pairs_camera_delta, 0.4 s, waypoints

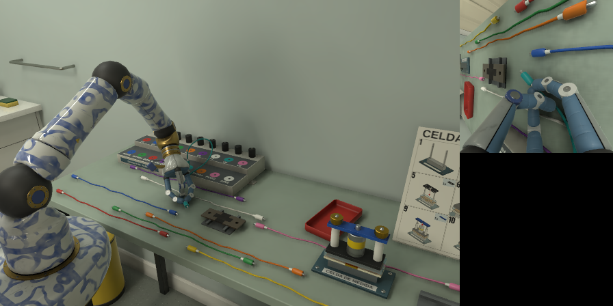R -142 147 1169, 30 90 -31, -22 38 90, 9, tips 0 22 118, 7 -3 143, -8 -2 142. Base. Camera 626, -5 -91 -41

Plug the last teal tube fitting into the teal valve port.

position x=+1 y=-13 z=-3 rotation rx=+0.5 ry=+0.2 rz=+0.2 grip=+1 thumb thumb_x=+0 thumb_y=+0 thumb_z=+1 index index_x=-14 index_y=-1 index_z=-8 middle middle_x=+14 middle_y=-2 middle_z=-9 | base forward=+0 left=+0 turn_left=+0.0
